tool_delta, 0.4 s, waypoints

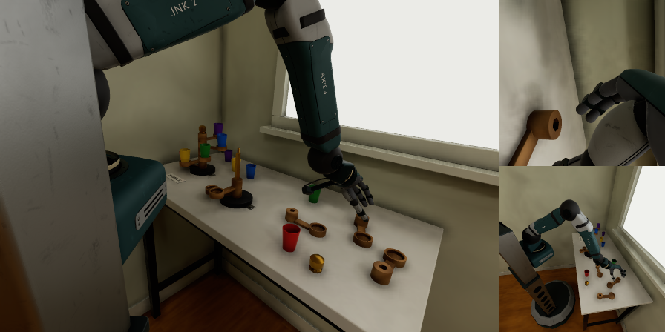R 339 306 577, 57 80 -19, 46 -12 88, 62, tips 15 8 125, 21 85 126, 4 85 125. Base. Camera 367, 2 33 94, 100 -6 0

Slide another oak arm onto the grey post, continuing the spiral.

R512515497502494479501t500500500i500500500m500501500 B500500500
